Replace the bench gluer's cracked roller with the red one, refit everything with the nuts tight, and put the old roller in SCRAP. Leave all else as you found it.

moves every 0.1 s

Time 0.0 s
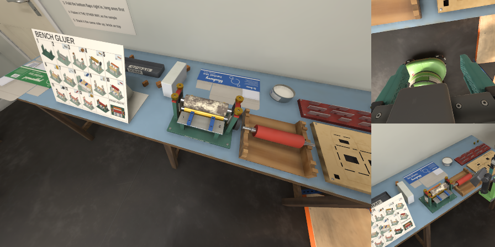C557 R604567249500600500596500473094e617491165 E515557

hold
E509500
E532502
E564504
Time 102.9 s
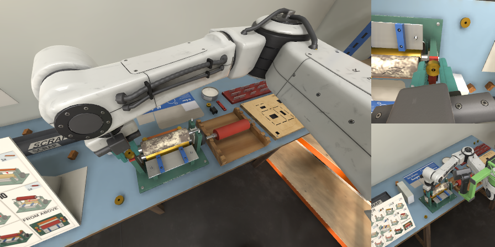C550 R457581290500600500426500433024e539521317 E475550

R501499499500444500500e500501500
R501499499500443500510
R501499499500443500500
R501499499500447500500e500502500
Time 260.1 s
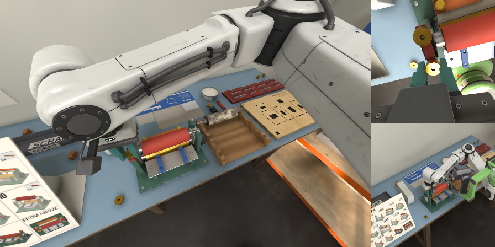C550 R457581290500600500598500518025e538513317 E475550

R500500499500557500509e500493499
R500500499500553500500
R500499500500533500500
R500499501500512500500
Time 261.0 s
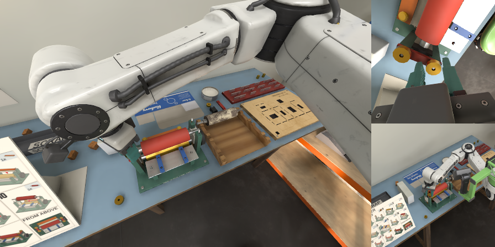C550 R457580290500600500588500453034e538511316 E475550

R500500499500457500500
R500500500500448500500
R500500500500447500500e500506501
R500500500500446500500
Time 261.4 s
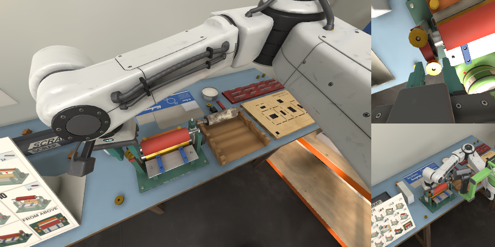C550 R457581290500600500596500526034e538514317 E475550

R500499500500446500500e501505501
R501500500500447500500
R500499500500447500500e502504501
R500500500500446500500
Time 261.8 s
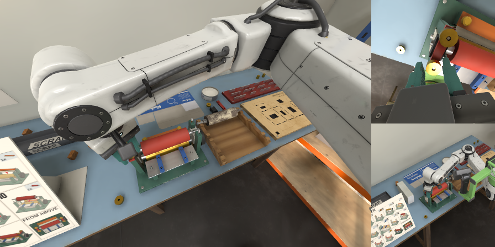C550 R457580290500600500549500587034e538516317 E475550

R500500500500446500500e499503500
R500500500500447500500
R500499500500447500500
R500500500500447500500e498505500
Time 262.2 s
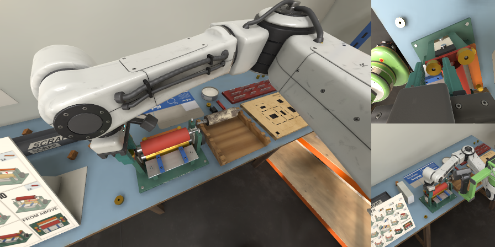C550 R457580290500600500473500596034e539518317 E475550

R500500500500446500500
R500499500500446500500e499502500
R500499500501447500500
R500499499501447500500
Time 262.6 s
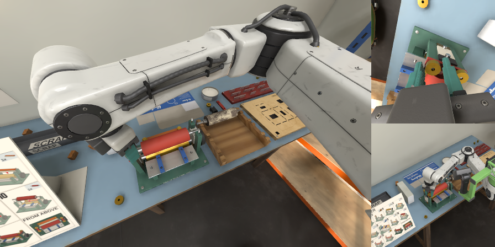C550 R457581290500600500413500549034e538520317 E475550

R501500499500446500500e500502500
R500500500500446500500
R500500500500447500500
R500500500500447500500e499504500
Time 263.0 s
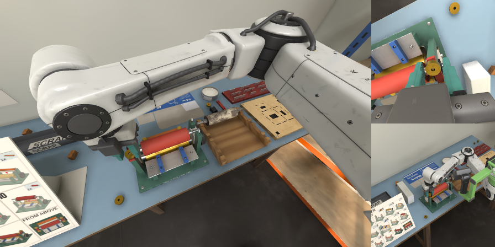C550 R457580290500600500404500473034e538522317 E475550

R501500500500446500500
R500500500500446500500e500502500
R500500500500447500500
R500499500500447500500
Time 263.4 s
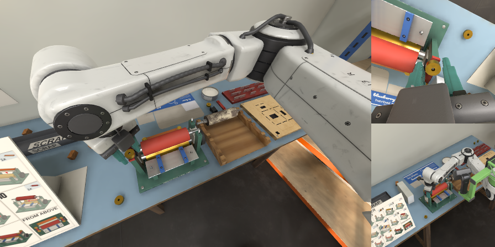C550 R457581290500600500451500413034e538523318 E475550

R500499500500447500500e500501500
R500500500500446500500
R500500499500450500466
R500500499500467500500
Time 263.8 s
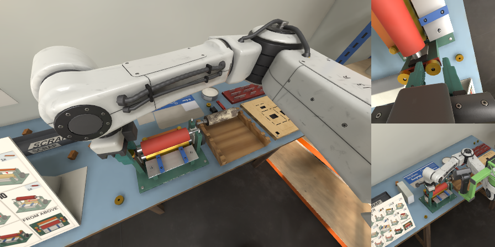C550 R457581290500600500522500402034e538524318 E475550

R500499500500486500500
hold
hold
hold
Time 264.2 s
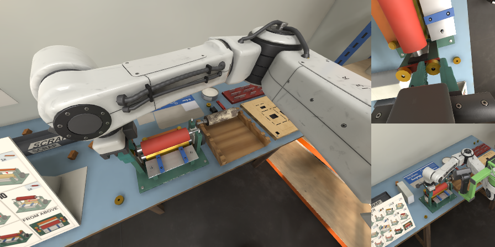C550 R457581290500600500528500404026e538525318 E475550

hold
hold
R500500499500523500500e501494500
R500500500500546500500
R500500499500556500500
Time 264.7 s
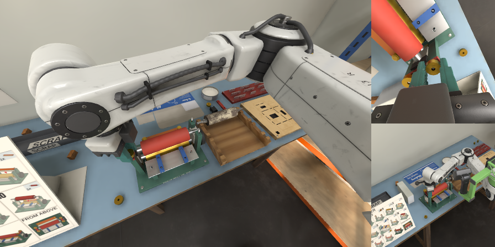C550 R457580290500600500486500401026e538523318 E475550

R501500499500557500500e500498500
R500500499500557500500
R500500499500557500500e501494500
R500500499500557500500
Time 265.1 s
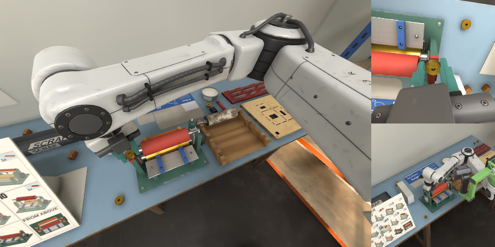C550 R457581290500600500417500445026e538522317 E475550

R500500499500556500500
R500500499500556500500e500498500
R500500499500557500500
R500500499500557500500e498495499
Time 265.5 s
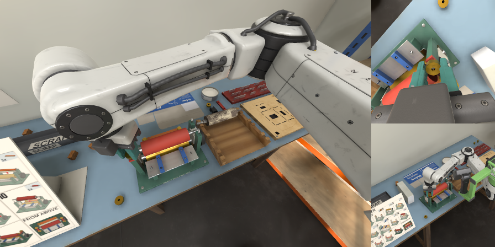C550 R457581290500600500403500524026e538521317 E475550

R500500499500557500500
R500500499500557500500e498494499
R500500499500556500500
R499500499500549500500
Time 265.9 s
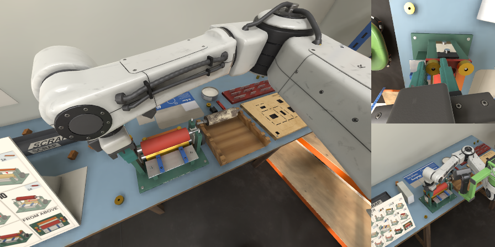C550 R457581290500600500451500587026e538519317 E475550

R499500499500541500500e500498500
R499500499500538500500
R499500499500537500500e501496500
R499500499500537500500
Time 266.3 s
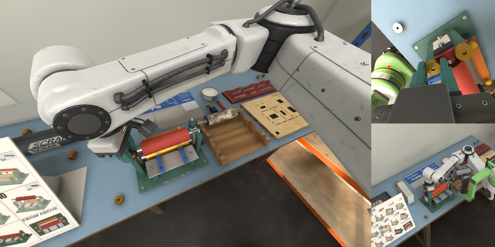C550 R457581290500600500505500600026e538518317 E475550

R499500499500537500500
R499500499500537501500e501497500
R499500500500537501500
R499500500500537500500
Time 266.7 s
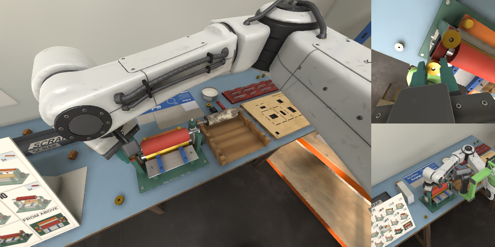C550 R457581290500600500557500582026e538517317 E475550

R499500500500537500500e499494499
R499500500500537500500
R499500500500537500500
R499500500500537500500
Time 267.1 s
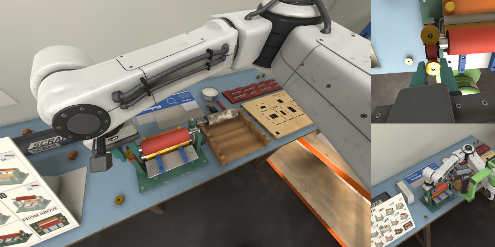C550 R457581290500600500591500541026e538515317 E475550

R499500500501537501500
R500500500501537501500e500494499
R500500499500537500500
R500500500499537500500
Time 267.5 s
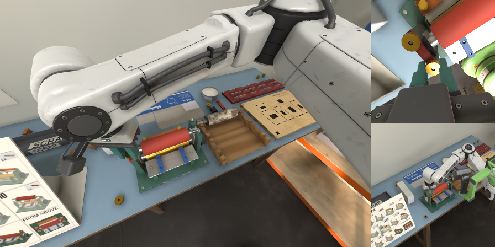C550 R457581290500600500599500489024e538513317 E475550

R500500500500538500500e499495499
R500500500500538500500
R500500500500495500500
hold
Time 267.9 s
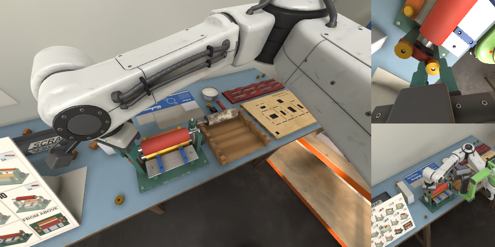C550 R457581290500600500595500470024e538512316 E475550

hold
hold
hold
R500500500500510500500
R500500500500519500512
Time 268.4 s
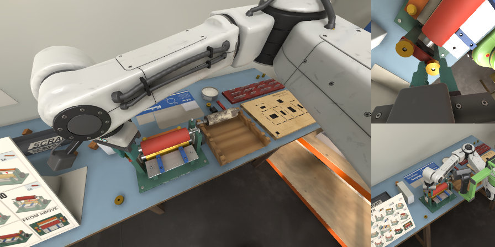C550 R457581290500600500595500468024e538513317 E475550

R500500500500517500500
hold
hold
hold
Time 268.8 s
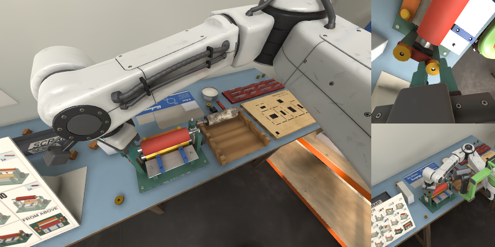C550 R457581290500600500590500456024e538513317 E475550

hold
hold
hold
hold
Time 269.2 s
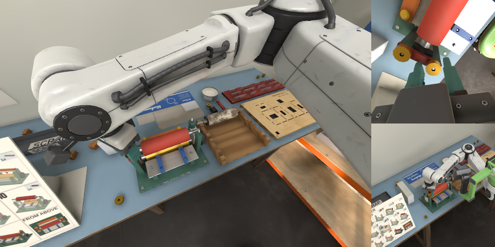C550 R457581290500600500589500455036e538513317 E475550

R501491500e502492499
R502483502e503486498
R510481510500498500500
R519484520500497500500
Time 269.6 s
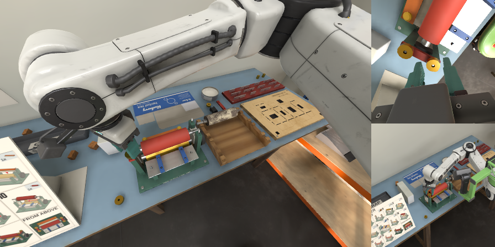C550 R458576292500600500589500455036e541509316 E475550

R529489530500494500500
R535492537500490500500
R540496542500488500500e546500499
R542498544500487500500
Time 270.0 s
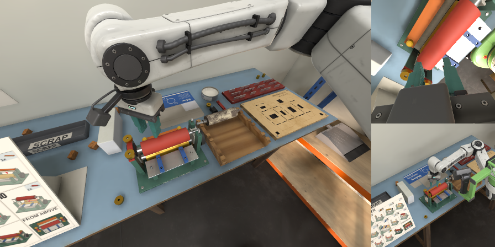C550 R473572307500600500594500467036e558509316 E475550

R543501545500486500500
R543503545500486500500
R543505545500486499500e538508493
R543506545501486499500e533506492
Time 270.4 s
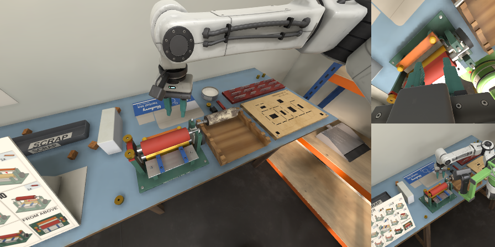C550 R491573326500600499599500487036e577512314 E475550

R543509544501486500500e530510492
R542510544500486500500e527511492
R542512544500486500500e522512493
R542515544501486500500e520513493
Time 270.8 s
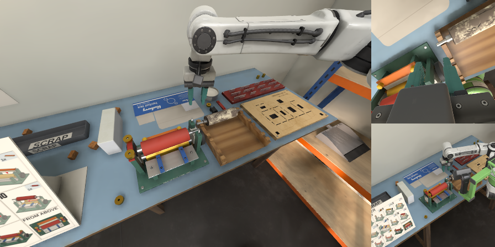C550 R509578345500600499600501507036e588517310 E475550

R541519543501486500500e516512494
R539522541500486499500
R537527539501486499500
R533531535501487500500
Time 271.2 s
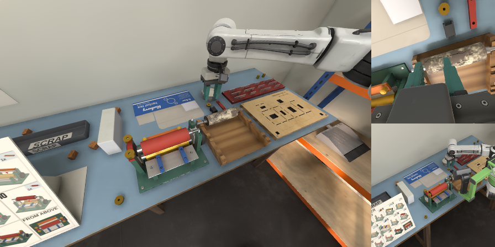C550 R527587362500600499596500528036e594524308 E475550

R525533527501490500500
R516533518501493500500e497517502
R508529509500496500500
R503522503
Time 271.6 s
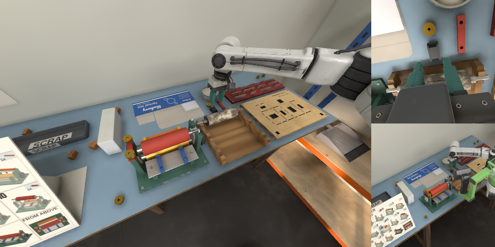C550 R535601371500600499592500538036e593531309 E475550

R500513500
hold
hold
R500499500
R500500500
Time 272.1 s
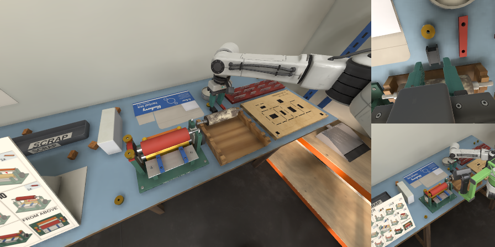C550 R535604371500600500592500538036e593534308 E475550

R500506500500499500500
R500513500
R500517500
R500518500
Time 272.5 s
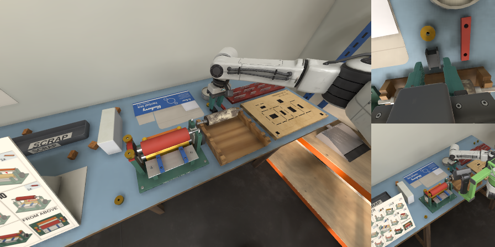C550 R535609371500600499592500539036e593537308 E475550

R500515500
R500512500e499502500
R500506500e499501500
R500501500
